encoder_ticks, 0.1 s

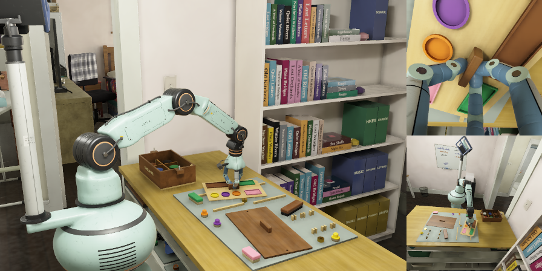R joints 75 64 61 13 52 -65, 173 -638 843, 8 -1 -100, 95 -30 8, 5, tips 0 -18 145, 7 4 143, -3 4 145. Torso joints 304. Base. Camera -1361 248 1586, 87 -41 -28, -43 -90 -1
2900,2781,2740,2194,2641,1306,5,0,-18,145,7,4,143,-3,4,145,304,0,0,2048

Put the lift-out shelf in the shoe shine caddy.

2902,2743,2753,2190,2665,1317,16,0,5,132,-16,-10,124,21,-12,122,304,0,0,2048
